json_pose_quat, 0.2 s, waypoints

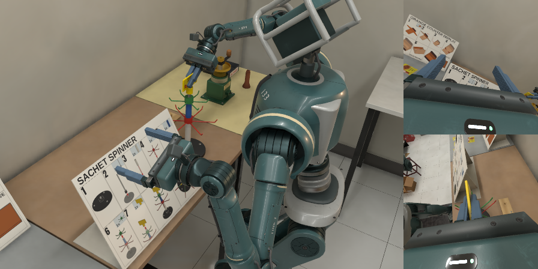R 411 -106 298, 16 78 -60, 98 -19 2, 5. L 335 417 405, 98 -16 -7, -13 -95 29, 110. Base. Camera -36 1087 1004, 25 -77 -58, -94 -34 5
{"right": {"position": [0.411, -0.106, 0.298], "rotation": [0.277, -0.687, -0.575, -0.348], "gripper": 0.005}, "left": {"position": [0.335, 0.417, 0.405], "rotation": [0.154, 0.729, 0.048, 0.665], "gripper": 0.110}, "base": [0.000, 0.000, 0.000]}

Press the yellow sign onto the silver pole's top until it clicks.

{"right": {"position": [0.411, -0.105, 0.282], "rotation": [0.278, -0.690, -0.575, -0.341], "gripper": 0.000}, "left": {"position": [0.338, 0.416, 0.404], "rotation": [0.153, 0.730, 0.048, 0.664]}}
